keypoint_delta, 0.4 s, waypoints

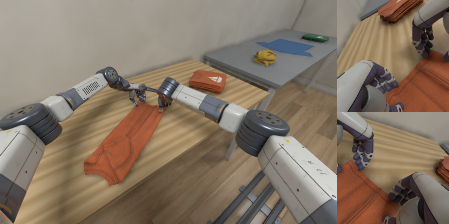R -37 482 585, -16 99 6, 6 -5 100, 31, tips 15 24 124, 21 70 125, 4 70 125, -12 70 122, -28 73 109. L -154 483 631, 16 98 -7, -63 5 -77, 31, tips 15 -24 124, 21 -70 126, 4 -70 125, -12 -71 122, -28 -72 109. Base. Camera 512, 0 66 75, 100 0 0

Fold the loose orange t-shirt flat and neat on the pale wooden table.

R498509499500500496500500505t500499500i500501500m500500500r500500500l500501500 L498509498497500499503499506t500501501i500499500m500499500r500500500l500500500 B500500500
